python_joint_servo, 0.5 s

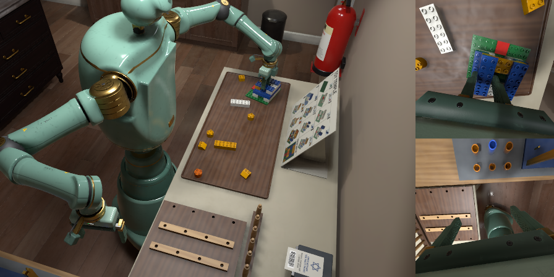R joints 106 131 -95 124 -134 118 -147, 158 -562 225, 0 0 -100, -99 -17 0, 110. L joints 89 65 -108 81 112 -77 20, 471 469 83, 0 1 -100, 31 95 1, 33. Torso joints 362. Base. Camera 546 -927 1091, -18 68 -72, 96 28 2
right.servo_j([1.854, 2.290, -1.662, 2.156, -2.338, 2.056, -2.568])
right.gripper.move(0.110)
left.servo_j([1.547, 1.131, -1.891, 1.411, 1.950, -1.342, 0.350])
left.gripper.move(0.033)
torso.move(0.362)
base.move(0.000, 0.000, 0.000)

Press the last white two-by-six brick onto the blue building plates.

left.servo_j([1.573, 1.153, -1.884, 1.440, 1.968, -1.379, 0.373])
left.gripper.move(0.044)
